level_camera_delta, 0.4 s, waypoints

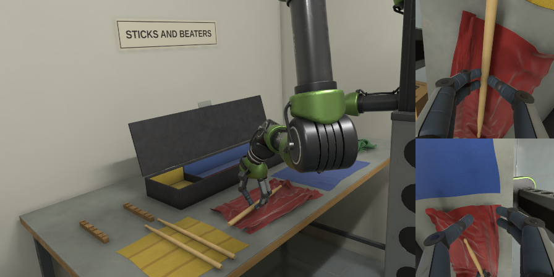R 344 403 1115, 0 100 0, 66 0 -75, 39, tips 0 -29 145, 12 28 147, -12 28 147. L 111 451 958, -1 100 0, -78 -1 62, 9, tips 0 12 145, 12 -13 146, -12 -13 146. Base. Camera 1295, -2 24 97, 100 8 0

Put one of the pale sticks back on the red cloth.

R500500500500500500501t500500500i500500500m500500501 L545507534500516499491t500486494i500512495m500511496 B500500500
